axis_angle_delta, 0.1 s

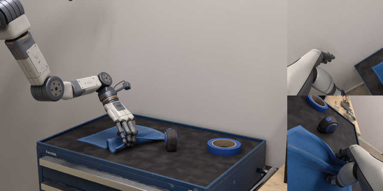R 414 -340 19, -2 -5 -100, -24 -97 5, 49, tips 15 22 126, 21 81 126, 4 91 125, -12 93 121, -28 94 108. L 487 -95 504, 0 0 -100, -100 0 0, 96, tips 15 12 123, 21 -106 124, 4 -106 125, -13 -107 122, -28 -104 102. Camera -861 -1299 611, 79 55 -26, 57 -82 -1

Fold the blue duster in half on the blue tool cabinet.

right position: -0.2 -0.4 -0.3; rotation: -0.38 0.92 -0.08 0.5; gripper: 2.7; thumb: 0.1 0.8 -0.3; index: 0.0 -1.3 -0.3; middle: 0.0 -1.8 -0.1; ring: 0.0 -2.1 0.0; little: 0.0 -2.0 0.2
left position: 0.1 -0.1 0.0
